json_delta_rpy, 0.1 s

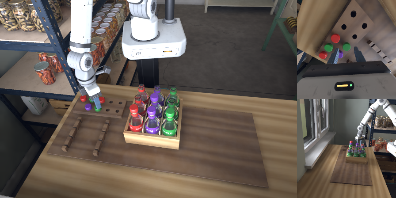R 473 -235 74, 0 0 -100, 84 54 0, 48. Camera 1067 11 702, -69 -1 -73, 4 100 -5

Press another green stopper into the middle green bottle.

{"arm": {"position": {"x": 0.4, "y": -0.6, "z": -9.1}}}
